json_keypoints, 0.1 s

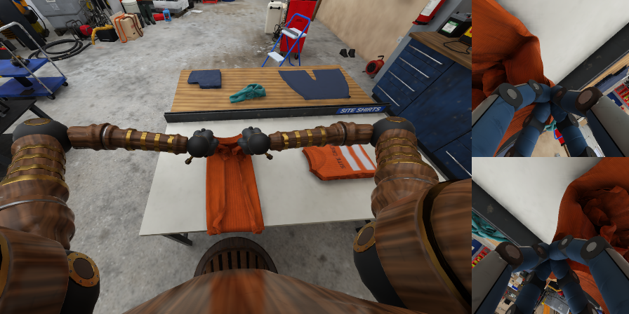R 663 -122 159, 69 0 -72, -1 100 0, 0, tips 0 -10 179, 12 -3 175, 1 9 178, -10 4 179. L 671 98 159, 69 0 -72, 0 100 1, 1, tips 0 10 180, 12 1 179, -2 -11 180, -11 -1 180. Base. Head -5 55. Camera 109 -7 806, 57 -5 -82, -9 -100 0
{"right": {"points": [580.4, -122.1, 245.8, 663.5, -131.8, 159.2, 663.4, -111.6, 159.2], "thumb": [0.0, -10.3, 179.2], "index": [11.5, -3.4, 175.4], "middle": [1.0, 9.5, 178.5], "ring": [-10.5, 4.0, 179.5]}, "left": {"points": [587.2, 98.1, 245.7, 670.5, 109.0, 159.4, 670.5, 87.8, 159.3], "thumb": [0.0, 10.0, 180.3], "index": [11.8, 1.3, 178.6], "middle": [-1.7, -10.8, 180.0], "ring": [-10.7, -1.0, 179.6]}, "base": [0.0, 0.0, 0.000], "head": [-0.087, 0.958]}

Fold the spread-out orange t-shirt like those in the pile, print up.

{"right": {"points": [550.5, -121.8, 233.5, 638.0, -131.7, 151.4, 638.0, -111.7, 151.3], "thumb": [0.0, 21.6, 155.6], "index": [-23.5, -0.4, 146.8], "middle": [-0.1, -32.8, 143.1], "ring": [33.4, 0.2, 141.9]}, "left": {"points": [557.6, 97.8, 233.0, 645.6, 108.1, 151.4, 645.6, 88.1, 151.4], "thumb": [0.0, -24.3, 155.1], "index": [-30.9, -0.3, 143.4], "middle": [0.3, 34.8, 141.6], "ring": [34.3, -0.2, 141.5]}, "base": [0.0, -0.1, -0.001], "head": [-0.089, 0.959]}
